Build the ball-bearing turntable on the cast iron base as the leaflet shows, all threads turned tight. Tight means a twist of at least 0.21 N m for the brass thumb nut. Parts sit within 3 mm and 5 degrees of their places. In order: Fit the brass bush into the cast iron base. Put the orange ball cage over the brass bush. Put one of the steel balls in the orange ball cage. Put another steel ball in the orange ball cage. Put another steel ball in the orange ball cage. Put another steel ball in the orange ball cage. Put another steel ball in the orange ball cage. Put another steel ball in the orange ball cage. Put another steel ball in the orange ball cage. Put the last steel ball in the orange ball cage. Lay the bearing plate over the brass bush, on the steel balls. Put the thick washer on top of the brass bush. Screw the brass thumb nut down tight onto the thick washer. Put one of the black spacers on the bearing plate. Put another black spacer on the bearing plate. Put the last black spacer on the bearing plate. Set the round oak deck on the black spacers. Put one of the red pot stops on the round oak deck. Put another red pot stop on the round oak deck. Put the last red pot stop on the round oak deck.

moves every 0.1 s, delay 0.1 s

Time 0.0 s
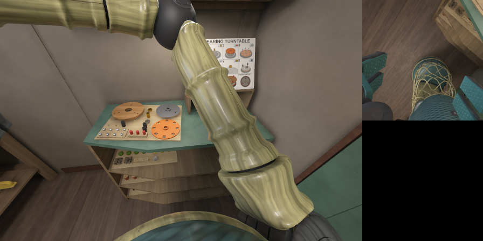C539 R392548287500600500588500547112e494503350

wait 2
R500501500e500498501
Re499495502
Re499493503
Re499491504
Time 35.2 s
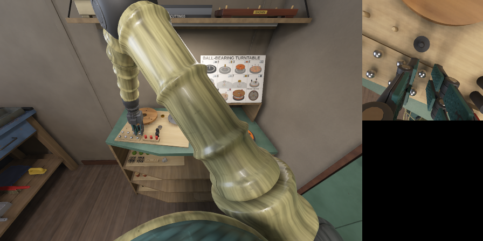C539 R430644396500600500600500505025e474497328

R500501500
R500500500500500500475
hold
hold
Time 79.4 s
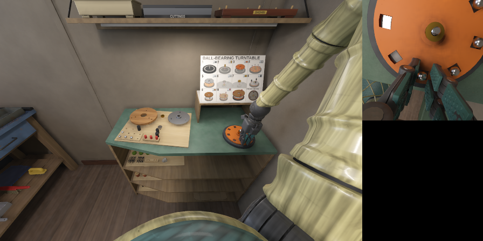C539 R595642377500600500600500497021e593477324

hold
hold
R500493500
R499485500
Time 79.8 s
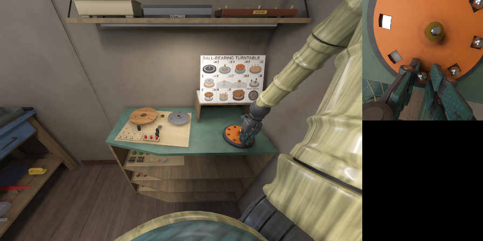C539 R595641377500600500600500497021e593477324

R495481500
R489482500
R480485501
R472488503
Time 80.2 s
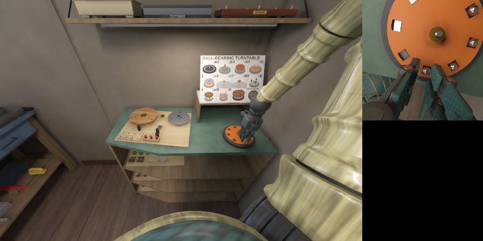C539 R592634377500600500600500497021e591473319

R462492503500499500500
R453495503
R448497503
R447498503e470497508
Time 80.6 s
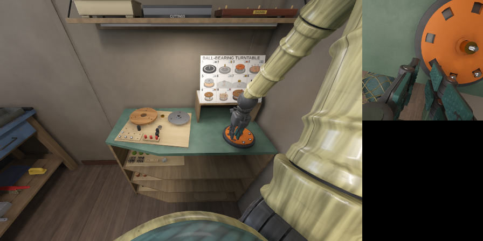C539 R574631378501600500600499498021e580469320

R447499503
R447499503
R446499504
R446499504500499501503
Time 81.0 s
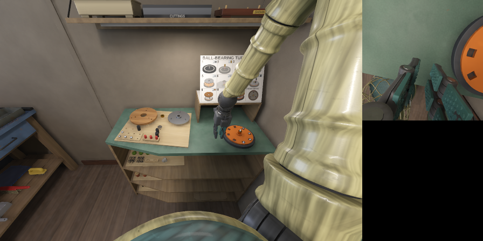C539 R551631380501600500600499498021e564467323

R447500503
R447499503
R446499504
R446499504
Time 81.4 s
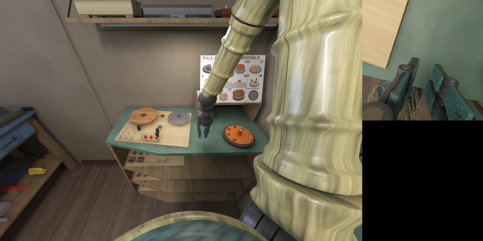C539 R528631381501600500600499499024e547468326

R447500503
R447499504
R447499504
R446499505e473506503
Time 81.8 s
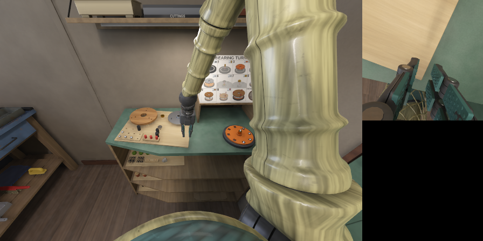C539 R505631382501600500600499499024e531469327

R446499504500499501500e473507503
R447499505
R447499504
R446499504
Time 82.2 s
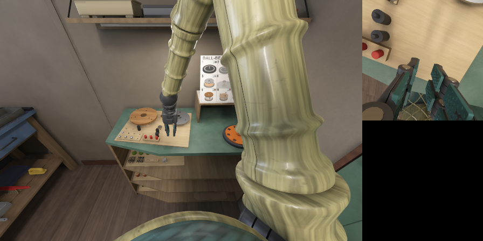C539 R481631384501600499600499500024e517473327

R447500504
R447500504501499501500
R447499504
R447499504
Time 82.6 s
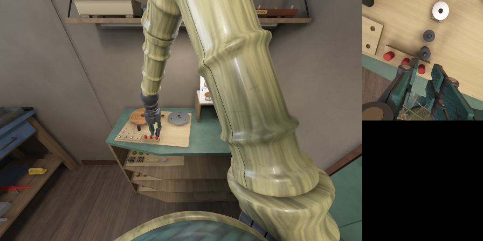C539 R458631385501600500600499501024e502477326

R447500504
R449501504
R453502503
R458504502500499501500
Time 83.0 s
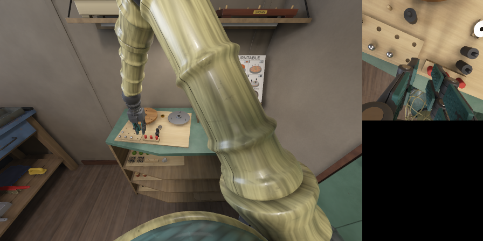C539 R435631387501600500600499501024e488483324

R466507502
R475510503
R484512502
R491512501
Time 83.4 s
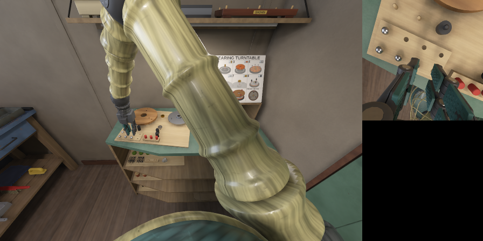C539 R422635387500600500600500502024e479490325

R496508500
hold
hold
hold
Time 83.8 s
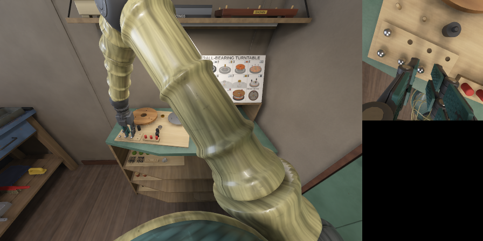C539 R420638388500600500600500502024e476493326

hold
R498508499
R497516499
R498518499
